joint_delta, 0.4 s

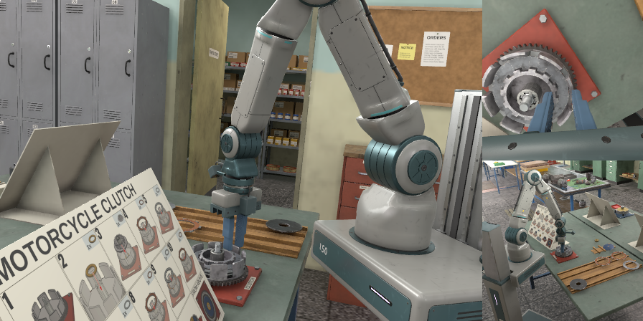R joints 0 28 -32 140 43 21 -8, 343 -158 78, 0 -1 -100, -89 -46 1, 24. Torso joints 598. Base. Camera 604 668 415, -30 -94 -17, -95 29 8

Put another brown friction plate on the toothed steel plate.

R461482387455441587573505 T499 B500500500
